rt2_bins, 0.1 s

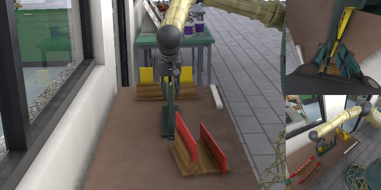R 677 237 136, -2 -31 -95, 100 -2 -1, 30. Camera 708 1708 611, 5 -95 -31, -100 -4 -4

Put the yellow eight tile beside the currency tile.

0 128 128 130 128 128 128 187
